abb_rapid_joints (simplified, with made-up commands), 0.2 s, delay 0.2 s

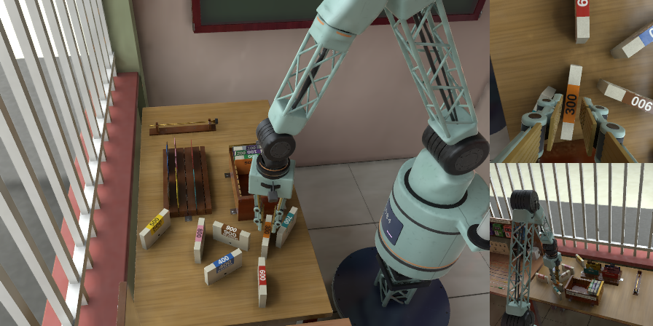R joints -6 29 130 0 21 -67, 589 59 105, 0 0 -100, 96 -29 0, 28. Torso joints 91. Base. Camera 798 876 1156, -12 -71 -69, -99 14 2
MoveAbsJ [-6.0,28.8,130.3,0.0,20.9,-67.0], v10, fine, tool0;
g_MoveTo 28.1;
Set_torso [91.3];
Set_base [0.0,0.0,0.0];

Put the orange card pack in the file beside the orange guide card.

MoveAbsJ [-6.1,27.4,130.0,0.0,22.6,-50.8], v60, fine, tool0;
g_MoveTo 68.0;
Set_base [0.0,0.2,0.0];
